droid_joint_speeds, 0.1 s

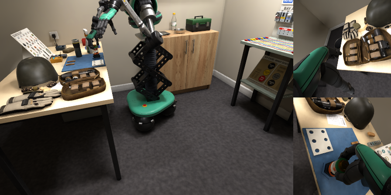R joints 102 36 -109 114 63 -49 49, 450 6 859, -8 -4 -100, 75 66 -9, 32, tips 15 22 124, 24 70 126, 6 68 125, -10 43 56, -22 42 51. L joints 3 47 49 134 45 -114 26, 346 479 1031, 0 1 -100, -85 -53 -1, 96, tips 15 12 123, 21 -106 124, 4 -106 125, -12 -107 122, -28 -104 102. Torso joints 229. Base. Camera 377 1552 1207, -19 -84 -51, -97 25 -5

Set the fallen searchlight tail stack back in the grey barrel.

[-0.04, 0.02, -0.02, -0.01, -0.05, 0.03, 0.00, 0.82, 0.000, 0.000, 0.000, 0.000, 0.000, 0.000, 0.000, 0.000, 0.000, 0.000, 0.000, 0.000, 0.000, 0.000, 0.000, 0.00, 0.00, 0.00, 0.00, 0.00, 0.00, 0.00, 0.00, 0.000, 0.000, 0.000, 0.000, 0.000, 0.000, 0.000, 0.000, 0.000, 0.000, 0.000, 0.000, 0.000, 0.000, 0.000, 0.000, 0.000, 0.000, 0.00]
